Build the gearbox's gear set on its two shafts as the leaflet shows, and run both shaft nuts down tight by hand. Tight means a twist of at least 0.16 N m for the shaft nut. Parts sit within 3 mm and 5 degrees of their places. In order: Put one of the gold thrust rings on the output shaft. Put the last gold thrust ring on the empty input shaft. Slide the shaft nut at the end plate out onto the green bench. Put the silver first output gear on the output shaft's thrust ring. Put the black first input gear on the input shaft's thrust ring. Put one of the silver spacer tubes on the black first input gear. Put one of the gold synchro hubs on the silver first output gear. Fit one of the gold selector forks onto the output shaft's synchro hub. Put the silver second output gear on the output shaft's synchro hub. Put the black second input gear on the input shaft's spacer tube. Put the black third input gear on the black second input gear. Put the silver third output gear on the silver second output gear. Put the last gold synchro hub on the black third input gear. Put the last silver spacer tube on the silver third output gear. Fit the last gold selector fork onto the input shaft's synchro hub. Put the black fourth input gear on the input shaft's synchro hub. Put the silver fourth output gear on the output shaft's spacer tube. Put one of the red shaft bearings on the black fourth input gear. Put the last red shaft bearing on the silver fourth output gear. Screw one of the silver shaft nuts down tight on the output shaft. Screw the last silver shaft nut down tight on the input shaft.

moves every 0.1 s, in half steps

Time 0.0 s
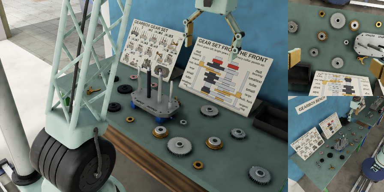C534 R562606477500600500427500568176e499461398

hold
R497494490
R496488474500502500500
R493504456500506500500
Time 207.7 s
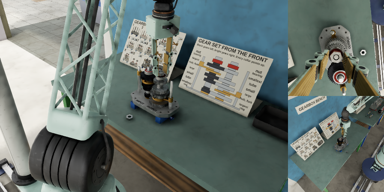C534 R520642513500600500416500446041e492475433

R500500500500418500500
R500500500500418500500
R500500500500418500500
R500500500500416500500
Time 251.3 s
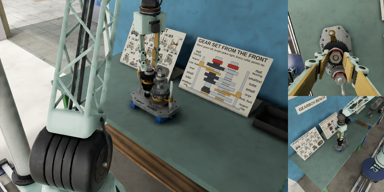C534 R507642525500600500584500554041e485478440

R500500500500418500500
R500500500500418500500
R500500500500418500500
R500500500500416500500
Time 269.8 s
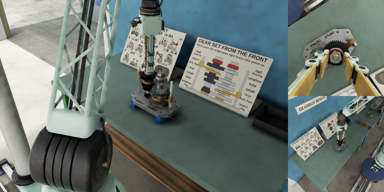C534 R507642525500600500478500597041e485478440

R500500500500418500500
R500500500500416500500
R500500500500416500500
R500500500500418500500
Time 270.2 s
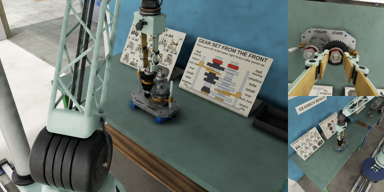C534 R507642525500600500425500566041e485478440

R500500500500418500500
R500500500500418500500
R500500500500416500500
R500500500500418500500
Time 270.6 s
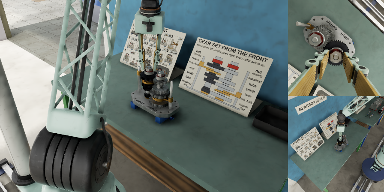C534 R507642525500600500401500511041e485479440

R500500500500418500500
R500500500500418500500
R500500500500416500500
R500500500500416500500
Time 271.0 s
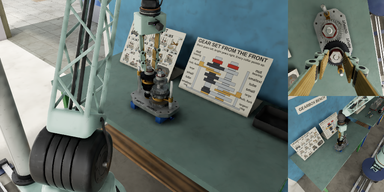C534 R507642525500600500413500451041e485479440

R500500500500418500500
R500500500500418500500
R500500500500418500500
R500500500500418500500
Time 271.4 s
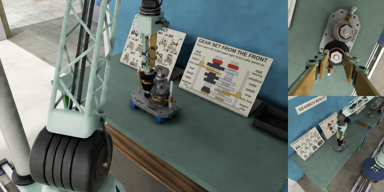C534 R507642525500600500456500410041e485479440

R500500500500418500500
R500500500500416500500
R500500500500416500500
R500500498500418500500
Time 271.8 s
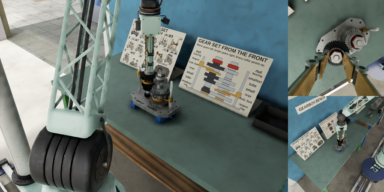C534 R507642525500600500517500401041e485479440

R500500498500418500500
R500500500500436500500
R500500502500468500500
hold
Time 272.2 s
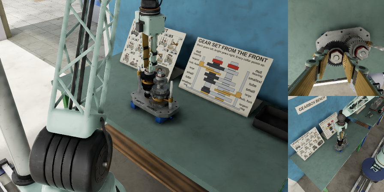C534 R507642525500600500552500414041e485479440

hold
R500500500500502500478
hold
hold
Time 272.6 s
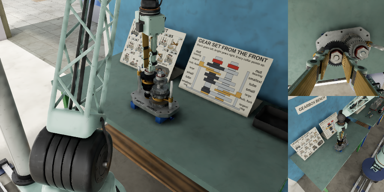C534 R507642525500600500551499414031e485479440

hold
hold
R500500500
R500500500502518500500
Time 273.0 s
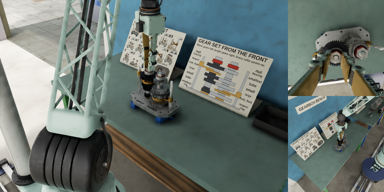C534 R507642525500600500550500413029e485479440

R500500500502550500500
R500500502500574500500
R500500502500582500500
R500500502502582500500
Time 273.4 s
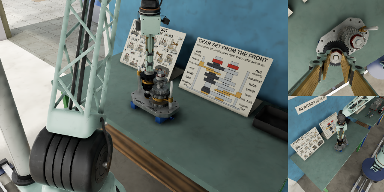C534 R507642525500600500499500400029e485479440

R500500502502582500500
R500500502500582500500
R500500502500582500500
R500500502502582500500
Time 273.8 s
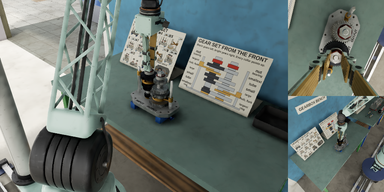C534 R507642525500600500442500418029e485479440

R500500502502582500500
R500500502500584500500
R500500502500582500500
R500500502502582500500
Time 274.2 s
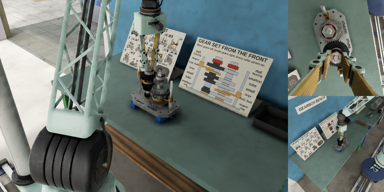C534 R507642524500600500406500466029e485479440

R500500502500582500500
R500500502500582500500
R500500502500582498500
R500500502500582498500
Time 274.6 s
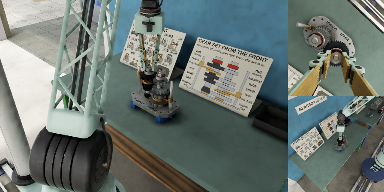C534 R507642524500600499404500527029e485479440

R500500502500582500500
R500500502502582498500
R500500502502582498500
R500500502500582500500
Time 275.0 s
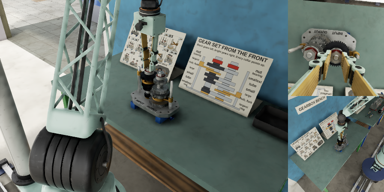C534 R506642525500600500436500577029e485478440

R500500502500582500500
R500500502500582500500
R500500502502582500500
R502500502500582500500
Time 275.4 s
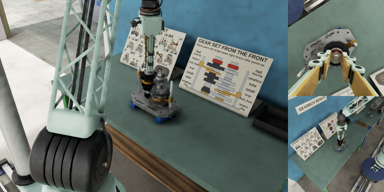C534 R506642525500600500492500600029e485479440

R500500502500582500500
R500500502500582500500
R500500502502582498500
R502500502500582498500
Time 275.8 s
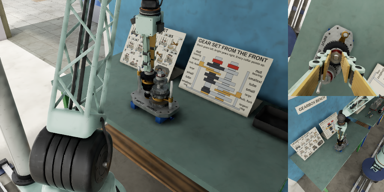C534 R506642525500600500550500586029e485479440

R502500502500582500500
R502500502502582500500
R500500500502582500500
R500500500500582500500
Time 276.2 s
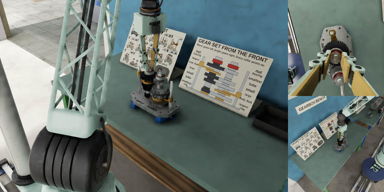C534 R507642525500600500591501542029e485479440

R500500500500584498500
R500500500500566498500
R500500500500534500500
hold
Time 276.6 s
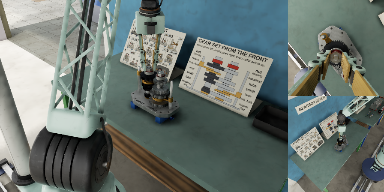C534 R507643525500600500600500508031e485479440

hold
R500500500500504500515
hold
hold
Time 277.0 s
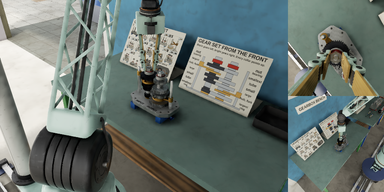C534 R507643525500600500600500508036e485479440

hold
hold
hold
R500498500
R500484500
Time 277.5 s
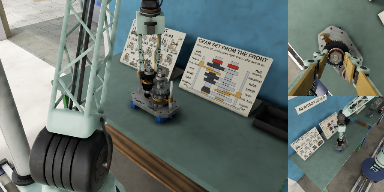C534 R507642525500600500600500507046e485479440

R500464500
R498440494
R495430482
R489434457
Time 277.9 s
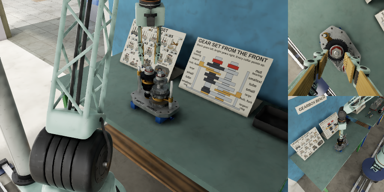C534 R506632523500600500600500507046e483474433

R481446433
R479462423
R479472425498500500500
R484482439
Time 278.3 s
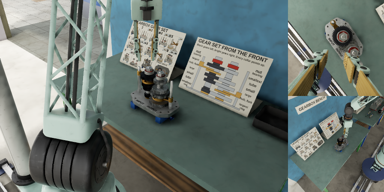C534 R502622509500600501600500507046e479465417

R487486455
R494494476
hold
R500502500
